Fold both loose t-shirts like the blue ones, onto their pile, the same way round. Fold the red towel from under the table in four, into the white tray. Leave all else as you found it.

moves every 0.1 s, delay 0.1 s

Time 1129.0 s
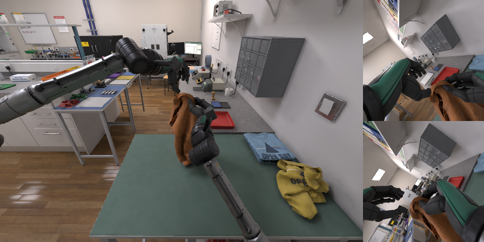C531 R512553375443483581582500558000t517545622i521559626m505557625r488552622l473555609e559604261 L502537380528585544454552428044t515482624i521424625m504424625r488423621l472421609e412533293 E500530

L482482492503508498500
L484483493502507498500
R500500500 L491491495501504499500
L497497498
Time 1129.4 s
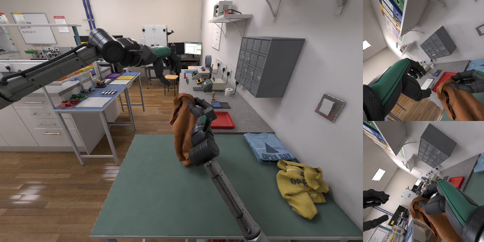C531 R512553375443483581582500558000t517545622i521559626m505557625r488552622l473555609e559604261 L494529377536582545449557436044t515483624i521424625m504423625r488423621l472421609e405532288 E500530

hold
hold
hold
hold
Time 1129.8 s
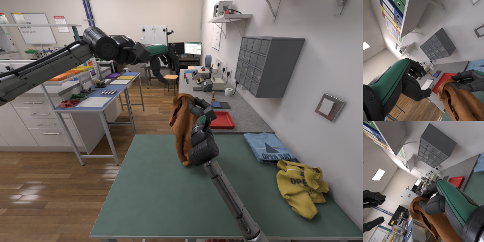C531 R512553375443483581582500558000t517545622i521559626m505557625r488552622l473555609e559604261 L493528376537582544448558437044t515483624i521424625m504423625r488423621l472421609e404532287 E500530

hold
hold
hold
hold
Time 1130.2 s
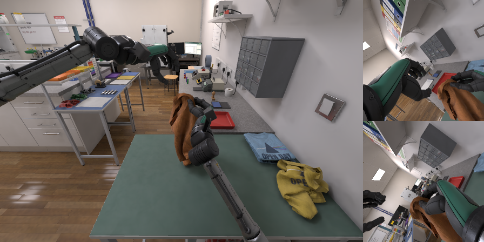C531 R512553375443483581582500558000t517545622i521559626m505557625r488552622l473555609e559604261 L493528376537582544448558437044t515483624i521424625m504423625r488423621l472421609e404532287 E500530

hold
R501494499499499500500e508498506 L494502498497498494500t500503500i500497500m500497500r500497500l500497500
R503488499499498499500e514495511 L488503497494495488500t500506500i500495500m500495500r500495500l500495500
R503485499499498499500e515493512 L486503497492494485500
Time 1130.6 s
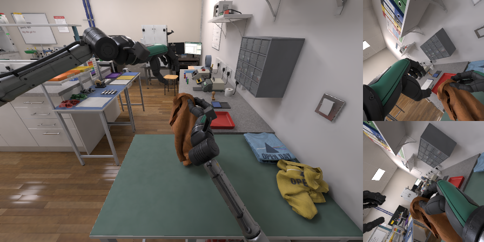C531 R512551375443484580581500558000t517545622i521559626m505557625r488552622l473555609e562603263 L492529376541581543453559434047t515484624i521422625m504422625r488421621l472419609e401534286 E500530

R502485499499498499500e514492512 L486503496492495485500
R503486499498498498500e514492512 L486504496493495486500
R504486499e513492511 L486504496493495486500
R504486499499498499500e511492510 L487504496492495486500
